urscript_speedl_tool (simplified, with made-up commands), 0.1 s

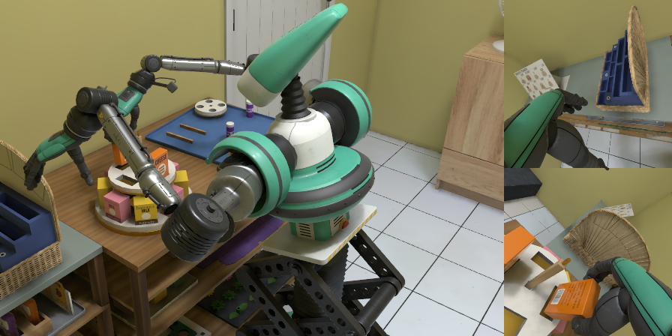R -361 773 1455, -20 98 2, -54 -9 -84, 57, tips 15 11 124, 24 83 125, 6 83 125, -10 43 56, -22 42 51. L -398 665 1039, 1 100 -1, 100 -1 -2, 96, tips 15 12 123, 21 -106 124, 4 -106 125, -13 -107 122, -28 -104 102. Base. Camera 1753, 1 52 86, 100 -2 0

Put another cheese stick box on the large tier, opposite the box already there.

right: speedl(in_tool([0.002, -0.001, 0.016, -0.03, 0.17, 0.02]), a=5)
right: rq_move(142)
right: set_thumb([0.000, 0.000, 0.000])
right: set_index([0.000, 0.000, 0.000])
right: set_middle([0.000, 0.000, 0.000])
right: set_ring([0.000, 0.000, 0.000])
right: set_little([0.000, 0.000, 0.000])
left: speedl(in_tool([0.000, 0.000, 0.000, 0.00, 0.00, 0.00]), a=5)
left: rq_move(0)
left: set_thumb([0.000, 0.000, 0.000])
left: set_index([0.000, 0.000, 0.000])
left: set_middle([0.000, 0.000, 0.000])
left: set_ring([0.000, 0.000, 0.000])
left: set_little([0.000, 0.000, 0.000])
set_base([0.000, 0.000, 0.00])
